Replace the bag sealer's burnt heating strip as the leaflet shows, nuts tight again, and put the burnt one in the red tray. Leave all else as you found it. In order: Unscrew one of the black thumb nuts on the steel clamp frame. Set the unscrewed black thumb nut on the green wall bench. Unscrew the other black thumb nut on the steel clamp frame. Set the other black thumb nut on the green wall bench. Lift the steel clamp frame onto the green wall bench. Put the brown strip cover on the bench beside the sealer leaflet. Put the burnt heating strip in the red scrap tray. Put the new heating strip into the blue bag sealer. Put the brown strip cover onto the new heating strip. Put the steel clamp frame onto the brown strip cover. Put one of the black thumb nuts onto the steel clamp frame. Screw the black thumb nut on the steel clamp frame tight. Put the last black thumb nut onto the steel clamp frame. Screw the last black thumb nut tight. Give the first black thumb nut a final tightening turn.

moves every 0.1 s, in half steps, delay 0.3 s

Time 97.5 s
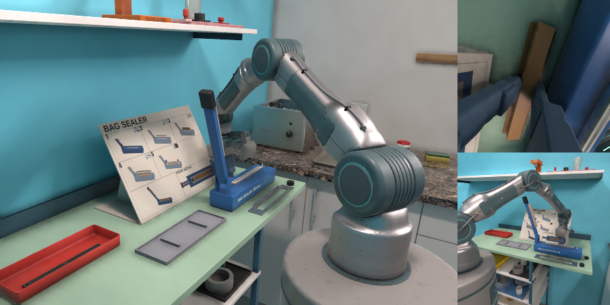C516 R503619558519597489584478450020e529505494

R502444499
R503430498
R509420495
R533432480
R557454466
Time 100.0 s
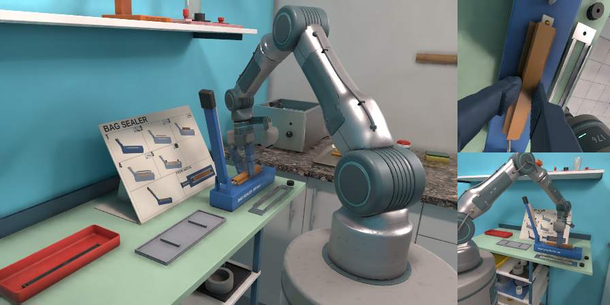C516 R520604548519597489584478451020e540487484

R503496498500500500510
R503496498500500500507
R503496498
hold
hold
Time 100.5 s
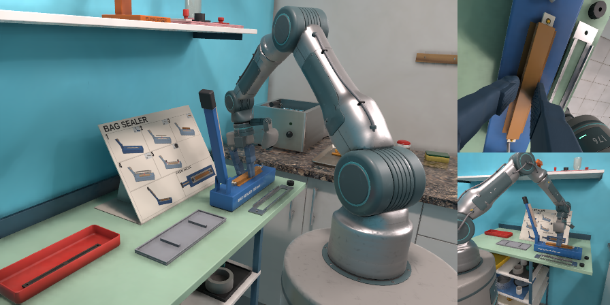C516 R520605548519597489584477451029e539487485

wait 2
R502484499
R503472498
R510464494501500502500
R518466487502500503526
R533472478504500507500
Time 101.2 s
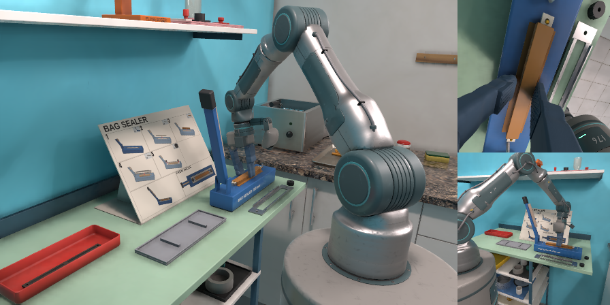C516 R520604548519597489584477451027e540487484

R549482469505500509500
R564488462506500510500
R569494459507502512500
R567502460507502512500
R559510462506500510500
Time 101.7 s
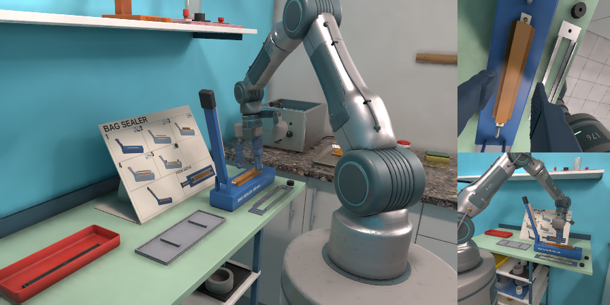C516 R525598545516598491585481451053e546478478

R545522473504500507500
R529532483502500503500
R515536491
R506530494
R502516496
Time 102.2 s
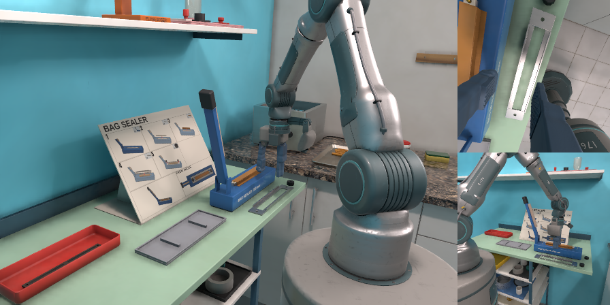C516 R541599535506600497586494450053e556470470

hold
hold
hold
R501512497501500502500
R501528497
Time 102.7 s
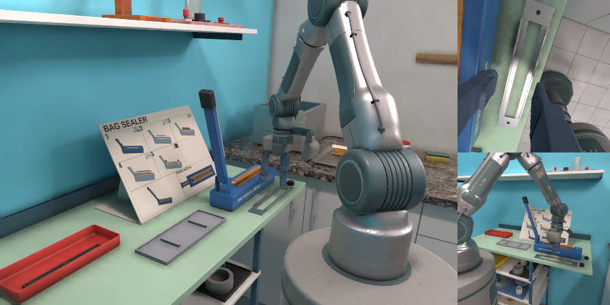C516 R544606534505600497586494450053e557472473

R502538496
R502538496
R502534496
R501526497
R502522496502500499500
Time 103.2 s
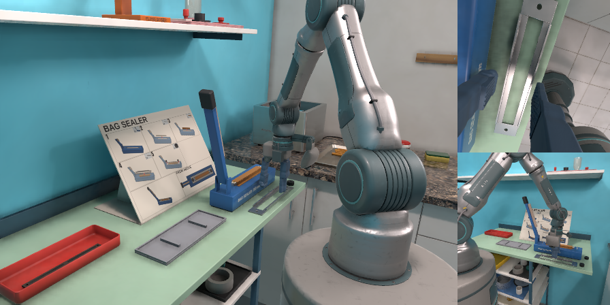C516 R544613533504600497586495450053e556474476

R501518497
R499510498
R498504501
hold
hold
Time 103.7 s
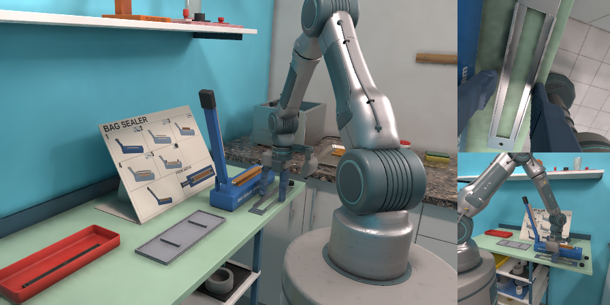C516 R544619533505600498586495450053e555478480

R501498497500500500488
hold
hold
hold
hold
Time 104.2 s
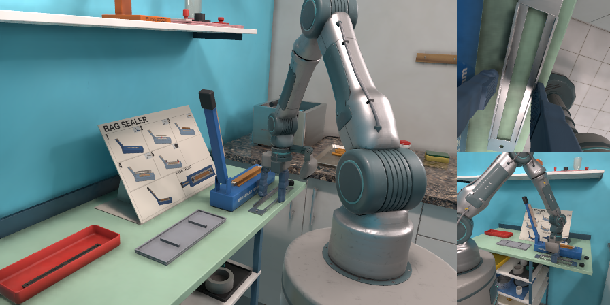C516 R544620533505600498586495450052e554479481

hold
R501482497
R501468497
R502454499
R502448499
R500434500
R497420502
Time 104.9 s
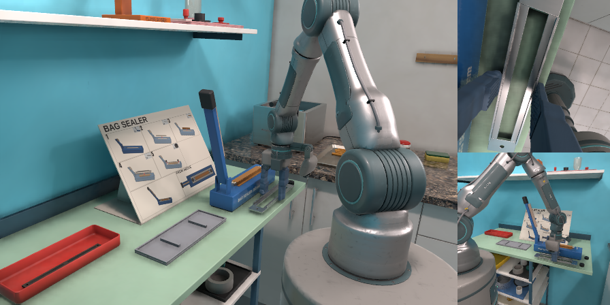C516 R544617533505600498586495450047e555477479

R482414509
R465418519
R445444533
R434472542
R436494538
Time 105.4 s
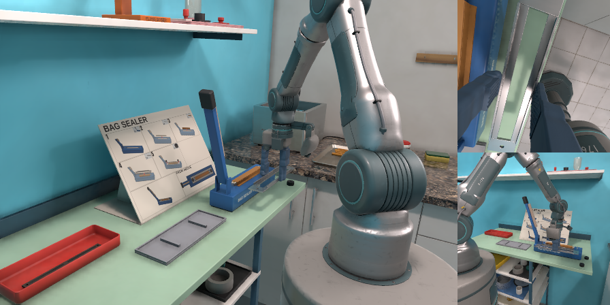C516 R542599534505600498586495449047e557469469

R448498531
R459496522502500503500
R468496517
R482496509
R495498503
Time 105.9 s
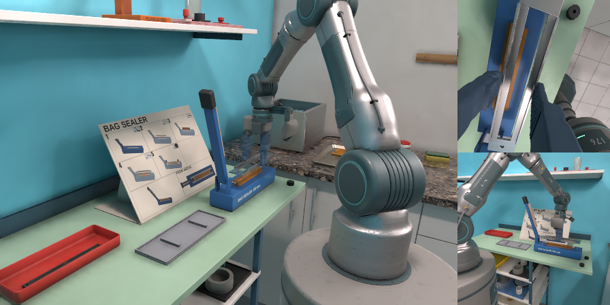C516 R528592543506600497586494449047e550473472

hold
hold
R502508496
R502518496
R503524498
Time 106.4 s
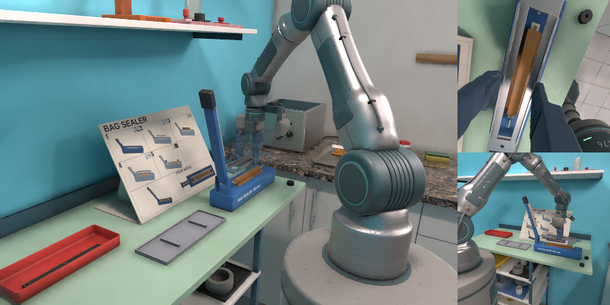C516 R522592546504600498586495450047e548475474

R503522498
R503520498
R501516497
R502512499
R502510496
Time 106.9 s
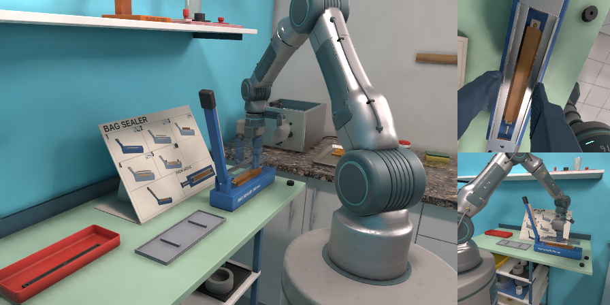C516 R522597546504600498586495450047e547476476

R503510498
R502508499
R502508499
R502508496
R502508496
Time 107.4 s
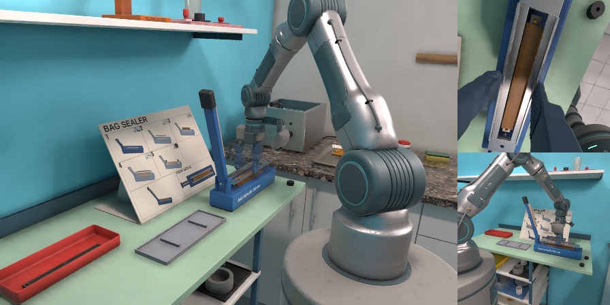C516 R522601546504600498586495450047e547478478

R502508496
R502508499
R502506499
R502502499
hold
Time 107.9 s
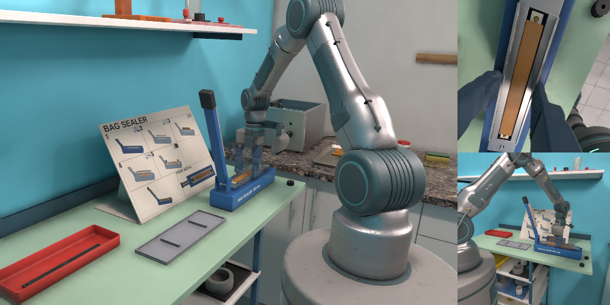C516 R522605546504600498586495450047e546479479

hold
R502498496500500500510
R504498495500500500506
hold
hold
hold
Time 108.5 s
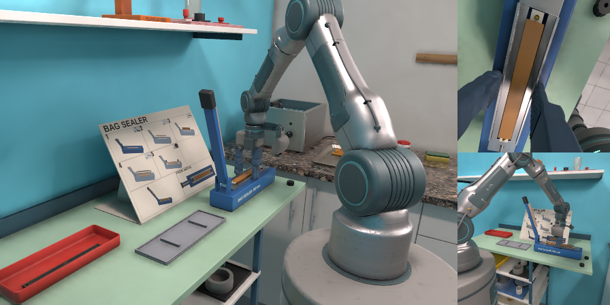C516 R522606546504600498586495450047e546480480

hold
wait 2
R502484499
R504468500
R512460505
R524462509497500499477
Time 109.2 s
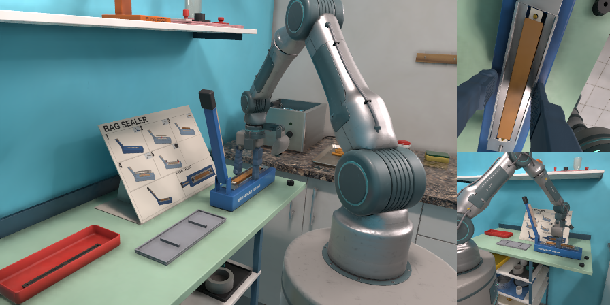C516 R522606546504600498586495450053e546480480

R545472520
R563482532495500499500
R580490541493502500500
R590496546493502500500
R597496549492500498500
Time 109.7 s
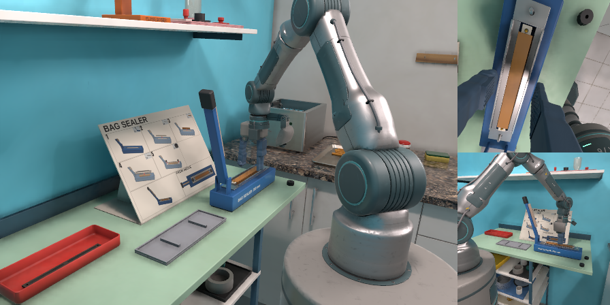C516 R527598549505600497586494450049e549477478

R597500549492500498500
R587512543495500499500
R570526535496500498500
R543538521496500498500
R520546509
